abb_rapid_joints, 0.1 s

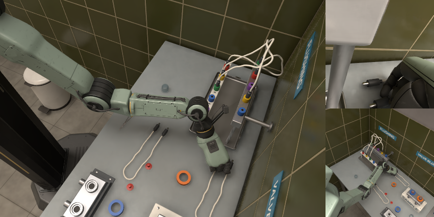R joints 13 35 61 -29 -70 70, 764 -241 857, 19 5 -98, 25 -97 0, 14, tips 22 33 129, 23 80 131, 7 52 90, -13 48 80. Torso joints 678. Base. Camera 521 -584 1770, 4 55 -83, 100 -7 0
MoveAbsJ [13.2,34.7,61.3,-29.1,-70.1,69.7], vmax, fine, tool0;
g_MoveTo 14.2;
Set_thumb [22.5,32.8,128.6];
Set_index [23.0,80.2,130.5];
Set_middle [7.4,52.1,90.0];
Set_ring [-13.4,48.2,79.9];
Set_torso [678.5];
Set_base [0.0,0.0,0.0];

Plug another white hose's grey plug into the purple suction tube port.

MoveAbsJ [14.1,33.4,63.3,-27.2,-68.6,65.6], vmax, fine, tool0;
g_MoveTo 8.6;
Set_thumb [22.4,36.8,128.7];
Set_index [24.0,75.2,130.5];
Set_middle [7.2,52.9,90.3];
Set_ring [-13.4,48.1,80.0];
